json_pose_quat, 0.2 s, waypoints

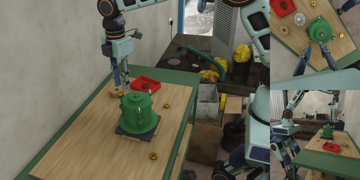R 548 103 220, 0 0 -100, -90 44 0, 35. Base. Camera 203 735 683, 35 -75 -57, -92 -37 -7
{"arm": {"position": [0.548, 0.103, 0.220], "rotation": [0.000, -0.530, 0.848, 0.000], "gripper": 0.035}, "base": [0.000, 0.000, 0.000]}

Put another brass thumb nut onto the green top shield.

{"arm": {"position": [0.515, 0.130, 0.225], "rotation": [0.000, -0.716, 0.698, 0.000]}}
